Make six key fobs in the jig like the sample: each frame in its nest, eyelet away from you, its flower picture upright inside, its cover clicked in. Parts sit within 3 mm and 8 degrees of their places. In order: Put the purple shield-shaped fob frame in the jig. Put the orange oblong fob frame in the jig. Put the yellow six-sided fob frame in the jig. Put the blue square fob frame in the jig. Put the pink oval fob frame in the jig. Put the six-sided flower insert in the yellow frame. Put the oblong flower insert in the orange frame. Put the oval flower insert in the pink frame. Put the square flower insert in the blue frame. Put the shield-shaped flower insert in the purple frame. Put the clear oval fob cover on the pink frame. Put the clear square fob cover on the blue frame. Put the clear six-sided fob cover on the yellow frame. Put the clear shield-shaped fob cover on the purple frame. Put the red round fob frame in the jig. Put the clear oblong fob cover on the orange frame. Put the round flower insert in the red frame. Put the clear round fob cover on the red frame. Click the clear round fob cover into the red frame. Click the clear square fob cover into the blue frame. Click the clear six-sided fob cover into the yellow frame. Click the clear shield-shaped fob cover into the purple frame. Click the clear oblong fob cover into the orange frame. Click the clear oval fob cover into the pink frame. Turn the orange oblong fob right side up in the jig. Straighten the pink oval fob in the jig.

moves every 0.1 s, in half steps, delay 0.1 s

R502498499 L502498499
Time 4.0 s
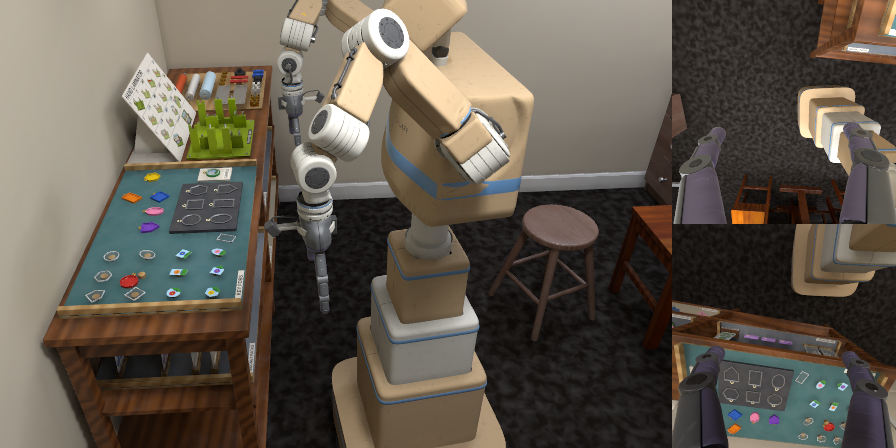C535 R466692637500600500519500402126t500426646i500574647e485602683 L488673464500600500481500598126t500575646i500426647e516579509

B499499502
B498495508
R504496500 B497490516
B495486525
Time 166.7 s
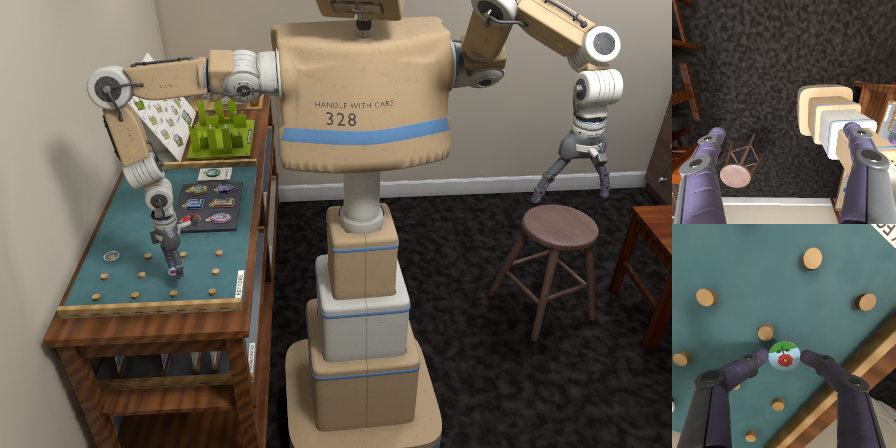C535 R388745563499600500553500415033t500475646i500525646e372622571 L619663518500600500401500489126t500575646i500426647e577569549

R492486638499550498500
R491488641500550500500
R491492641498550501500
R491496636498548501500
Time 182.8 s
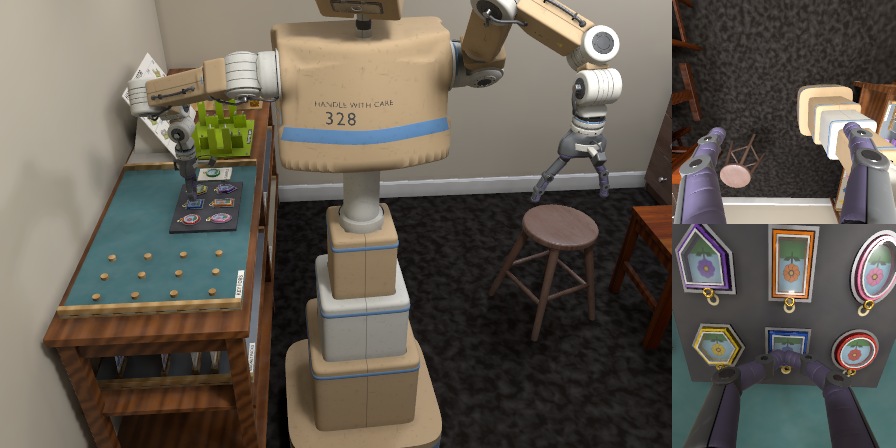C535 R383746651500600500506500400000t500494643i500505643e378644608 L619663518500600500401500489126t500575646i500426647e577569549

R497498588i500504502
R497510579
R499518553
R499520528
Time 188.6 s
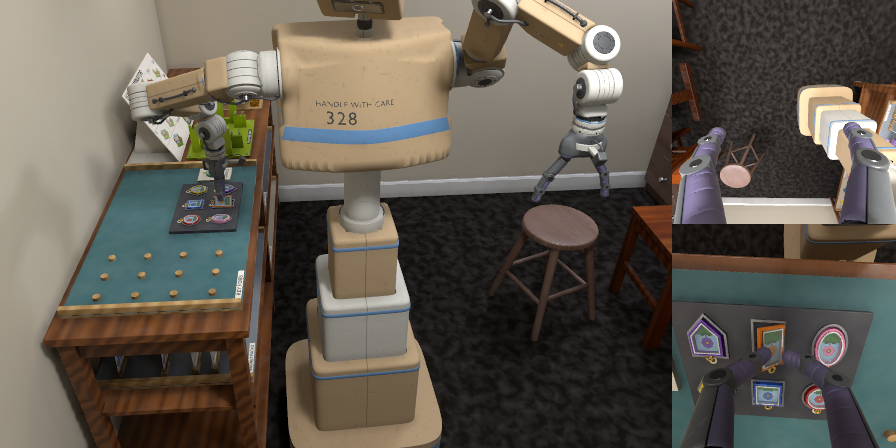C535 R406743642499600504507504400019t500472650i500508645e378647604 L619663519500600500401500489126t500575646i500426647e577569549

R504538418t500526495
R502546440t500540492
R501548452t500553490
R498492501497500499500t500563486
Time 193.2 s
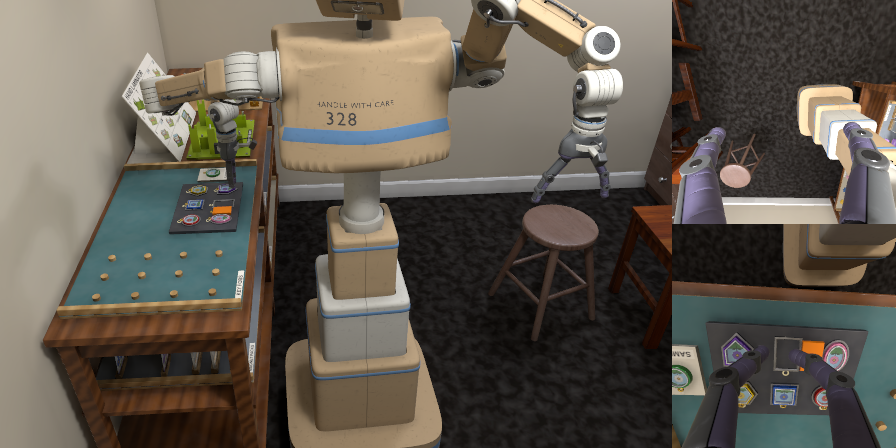C535 R414735652500600498507498400019t500477652i500512647e383647616 L619663518500600500401500489126t500575646i500426647e577569549

hold
hold
hold
R496502484
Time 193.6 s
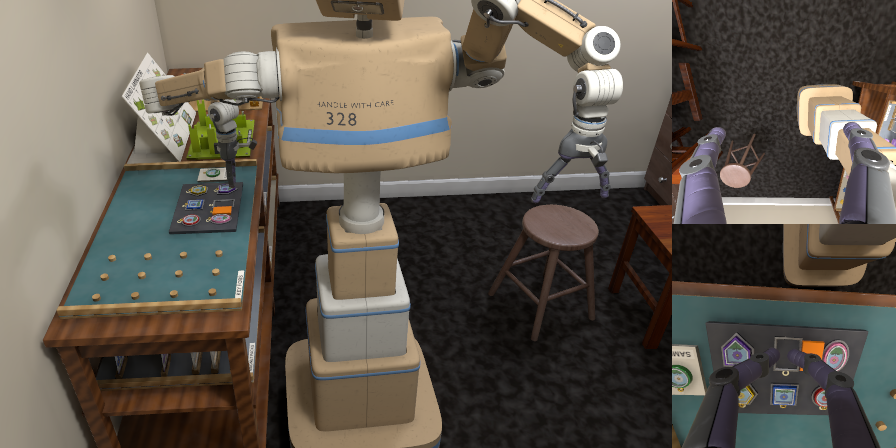C535 R414735652500600498507498400007t500488646i500511647e383647616 L619663518500600500401500489126t500575646i500426647e577569549

R490508464
R482516444
R477524426500502500500
R476530420502502499500
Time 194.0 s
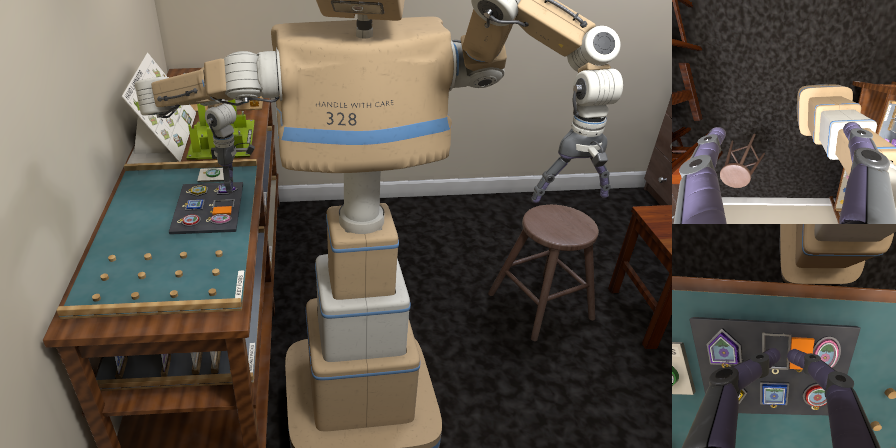C535 R412737645500600498507498400007t500488646i500511647e380646611 L619663518500600500401500489126t500575646i500426647e577569549

R479534427502502499500
R484538445
R491536471
R496528488
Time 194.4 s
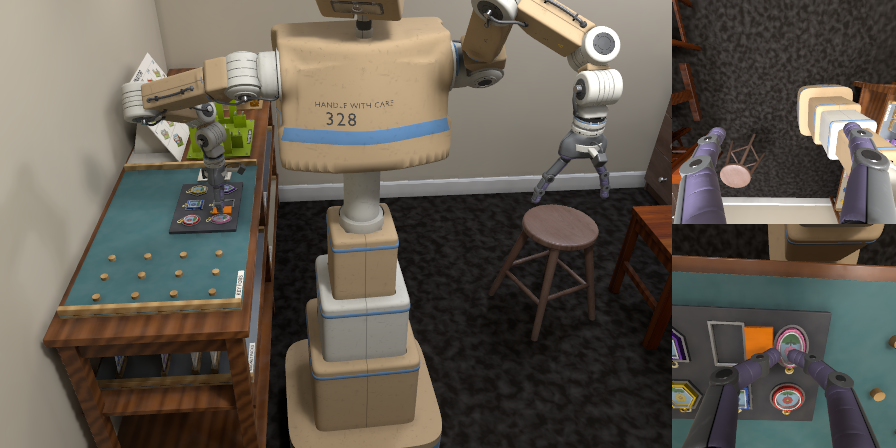C535 R408745629500600499506499400007t500488646i500511647e376645599 L619663518500600500401500489126t500575646i500426647e577569549

R501522497
R502518499
R501520502500500500500
R502522499t500500501i500499501
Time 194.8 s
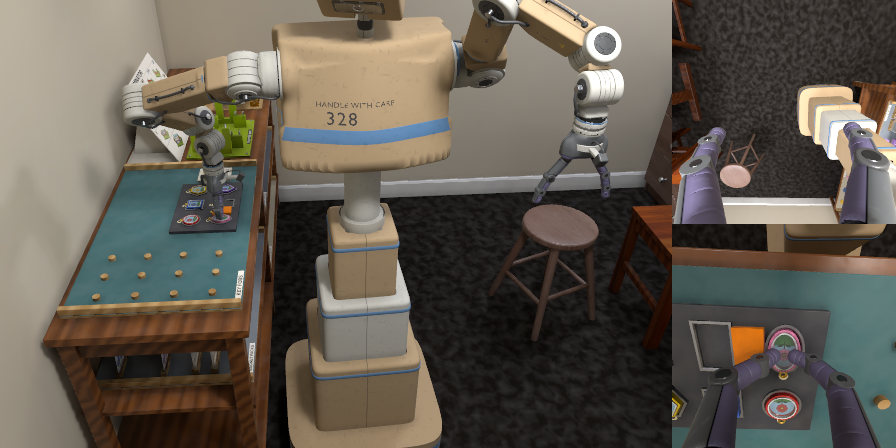C535 R407748628500600499506499400007t500488645i500512646e376646598 L619663518500600500401500489126t500575646i500426647e577569549

Rt500500502i500498502
R502512499t500500503i500497503
R500502500
R500494500
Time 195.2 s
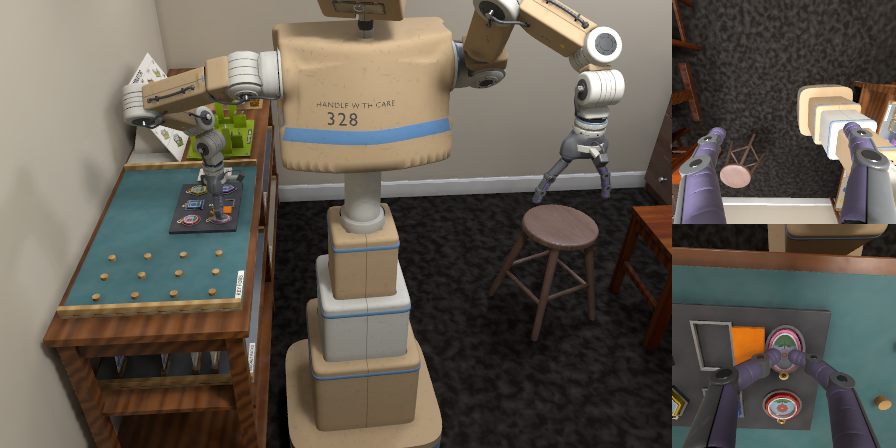C535 R407748628500600500506500400006t500489646i500512647e376646598 L619663518500600500401500489126t500575646i500426647e577569549

R500488500t500499499i500500499
R501482502t500499496i500502496
R502480504t500499498i500502498
R493482513
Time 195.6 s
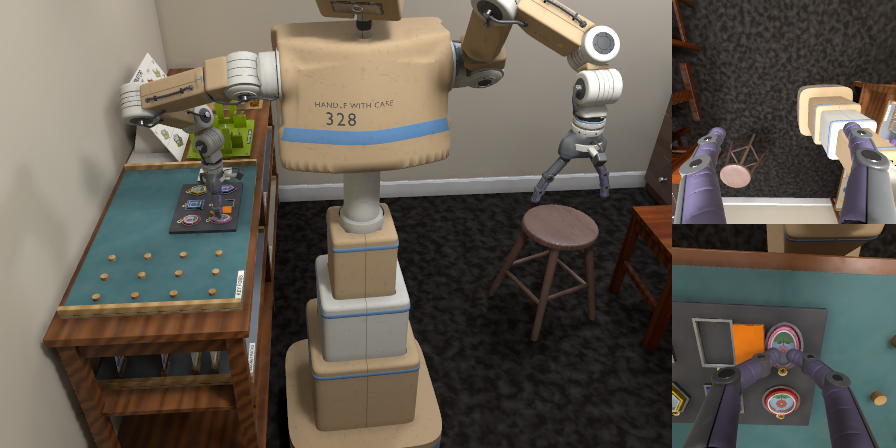C535 R407746628500600499506499400005t500488646i500510647e375644597 L619663518500600500401500489126t500575646i500426647e577569549

R479488525t500500501
R467494536i500500501
R461498541
R464502539
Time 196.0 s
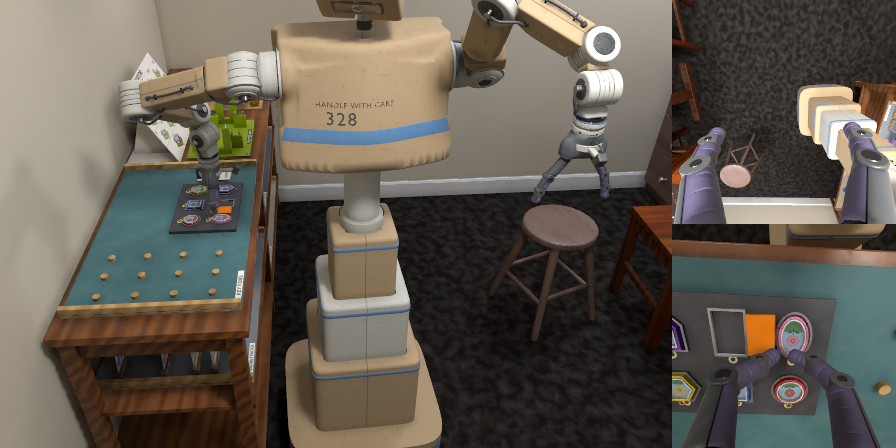C535 R403744632500600499506499400008t500488646i500512646e375643598 L619663518500600500401500489126t500575646i500426647e577569549

R475506529e506512506
R488504516e504510503
hold
hold
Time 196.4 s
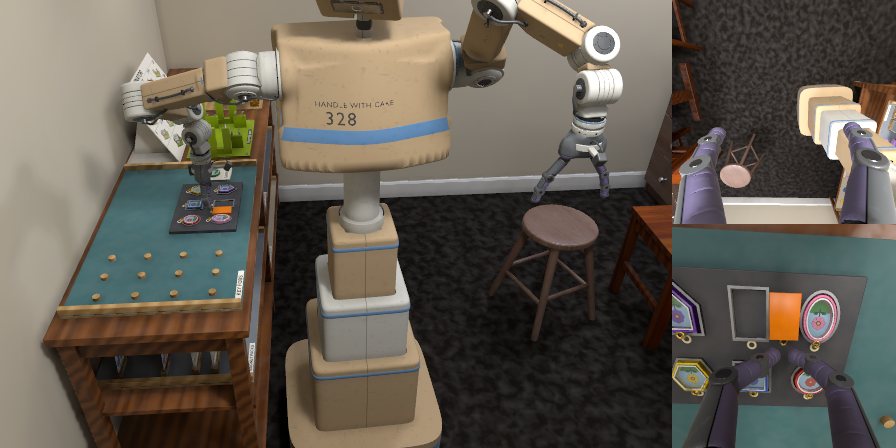C535 R397745638501600499506499400007t500488646i500512647e376644600 L619663518500600500401500489126t500575646i500426647e577569549

hold
R501510502
R501520502501500502500
R504520503
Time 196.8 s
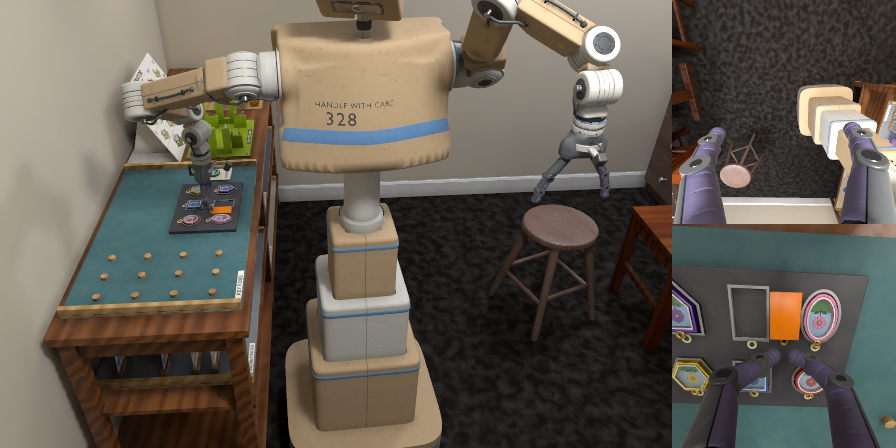C535 R396746638500600499506499400007t500488646i500512647e376645600 L619663518500600500401500489126t500575646i500426647e577569549

R504512503
R508504502
R514500501
R520498503
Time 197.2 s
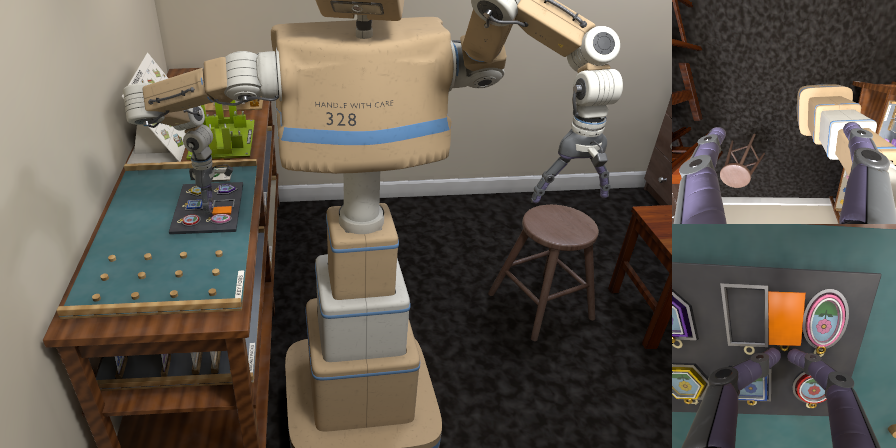C535 R397749638500600500506500400007t500488646i500512647e377646601 L619663518500600500401500489126t500575646i500426647e577569549

R524498503
R529498503
R530498505
R527498504
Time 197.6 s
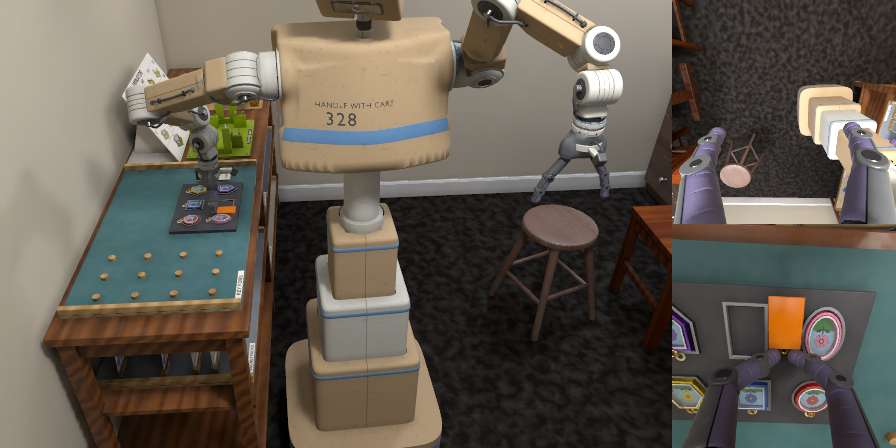C535 R402749638500600500506500400007t500488646i500512647e378648602 L619663518500600500401500489126t500575646i500426647e577569549

R527498504
R522498504
R517498502
R510498502
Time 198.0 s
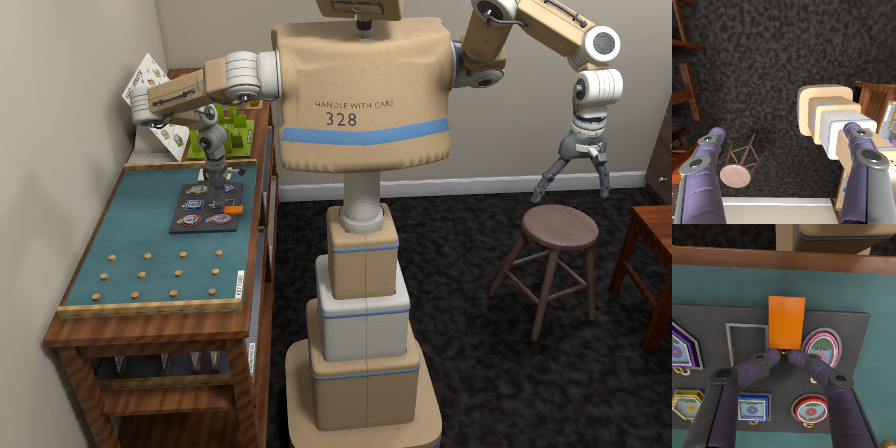C535 R407749639500600500506500400007t500488646i500512647e379649604 L619663518500600500401500489126t500575646i500426647e577569549

R505496502
R503488501
R501480502
R502468504
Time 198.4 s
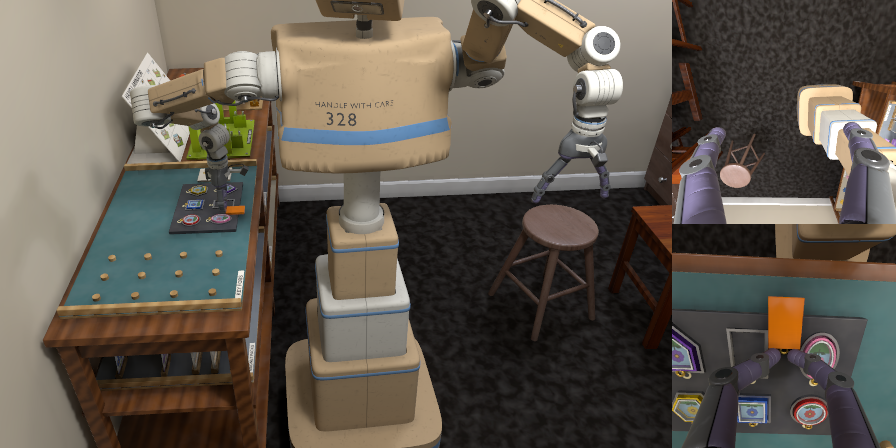C535 R408748638500600500506500400007t500488646i500512647e379649605 L619663518500600500401500489126t500575646i500426647e577569549

R501462502
R501470502
R502482504
R501490502
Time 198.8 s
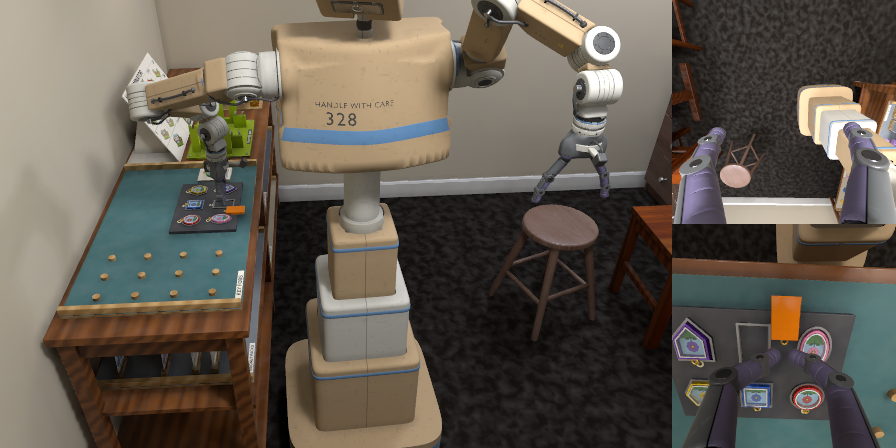C535 R408742639500600500506500400007t500488646i500512647e378646604 L619663518500600500401500489126t500575646i500426647e577569549

R501496502
hold
hold
B499502497
B498507489
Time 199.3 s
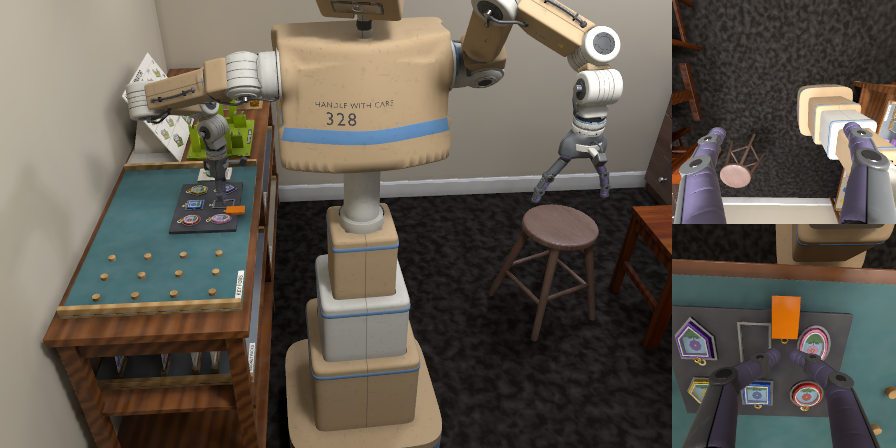C535 R408741639500600500506500400007t500488646i500512647e378646604 L619663518500600500401500489126t500575646i500426647e577569549

B497514477
B496521465
B495528454
B495534444
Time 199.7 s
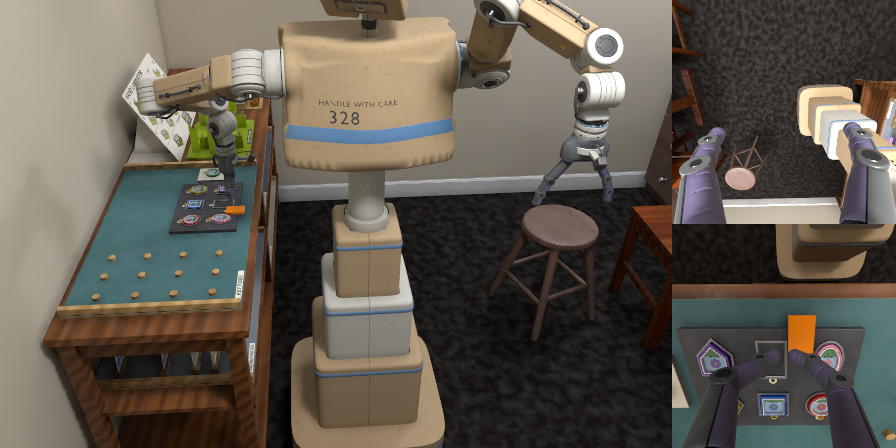C535 R416741647500600500500500400007t500488646i500512647e384646615 L619663513500600500400500495126t500575646i500426647e579569547

B494539436
B493543429
B493546425
B493549421
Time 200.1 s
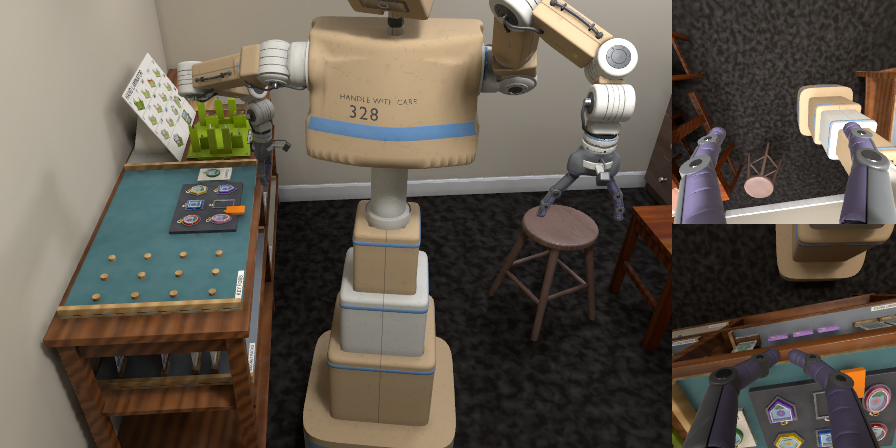C535 R443741668500600500481500402007t500488646i500512647e405646642 L618663499500600500401500513126t500575646i500426647e585569539

B493549421
B493548421
B493545426
B494542431
